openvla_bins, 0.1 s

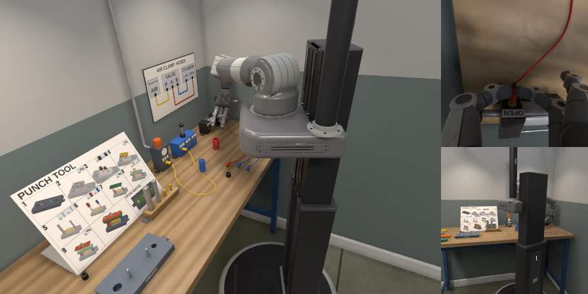R 17 -164 1604, -7 92 40, -36 35 -87, 6, tips 0 -16 158, 30 99 174, 0 13 160, -30 100 174. Base. Camera 693, -6 -87 -50

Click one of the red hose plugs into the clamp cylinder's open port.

127 128 128 128 126 127 0 128 128 128 128 128 128 128 128 128 128 128 128 128 128 128
